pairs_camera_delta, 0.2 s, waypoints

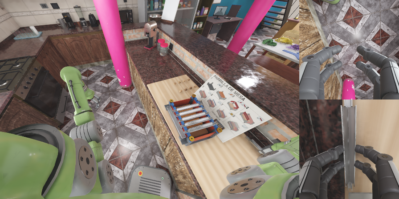R 747 346 645, 0 62 78, -92 31 -24, 17, tips 19 -16 146, 18 18 146, -18 17 146, -18 -16 146. L -387 37 689, 0 62 78, -99 10 -7, 29, tips 19 22 147, 18 -22 147, -18 -22 147, -18 23 146. Base. Camera 1675, 0 -63 -78

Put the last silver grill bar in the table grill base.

R: position x=+0 y=-3 z=-4 grip=-15 thumb thumb_x=+0 thumb_y=+27 thumb_z=-14 index index_x=+0 index_y=-39 index_z=-23 middle middle_x=+0 middle_y=-38 middle_z=-22 ring ring_x=+0 ring_y=+37 ring_z=-22 | L: position x=+0 y=+0 z=+0 rotation rx=+0.0 ry=+0.1 rz=-0.1 grip=-1 thumb thumb_x=+0 thumb_y=+0 thumb_z=+0 index index_x=+0 index_y=+0 index_z=+0 middle middle_x=+0 middle_y=+0 middle_z=+0 ring ring_x=+0 ring_y=-1 ring_z=+0 | base forward=+0 left=+0 turn_left=+0.0
